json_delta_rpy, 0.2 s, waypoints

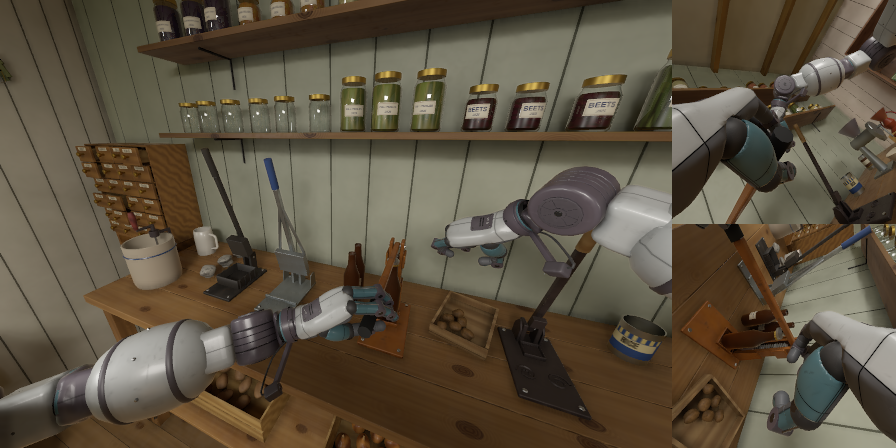R 786 46 335, 61 0 -79, 1 100 0, 31, tips 24 23 135, 24 93 136, 9 54 93. L 557 163 274, 68 -64 -35, -11 39 -91, 20, tips 21 -36 153, 30 -77 155, 6 -75 154. Camera 198 49 614, 79 49 -36, 53 -85 0

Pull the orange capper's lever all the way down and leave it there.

{"right": {"position": {"x": 0.0, "y": -0.1, "z": -0.5}, "thumb": {"thumb_x": 0.0, "thumb_y": -0.4, "thumb_z": 0.4}, "index": {"index_x": 0.5, "index_y": 0.2, "index_z": -0.2}, "middle": {"middle_x": 0.0, "middle_y": 0.1, "middle_z": -0.6}}, "left": {"position": {"x": -6.3, "y": 6.3, "z": 2.9}, "rotation": {"roll": 0.1, "pitch": 0.2, "yaw": 0.0}, "grip": 0.35, "thumb": {"thumb_x": -0.5, "thumb_y": 12.7, "thumb_z": 0.0}, "index": {"index_x": 0.0, "index_y": -10.4, "index_z": 0.0}, "middle": {"middle_x": 0.0, "middle_y": -13.0, "middle_z": 0.5}}}
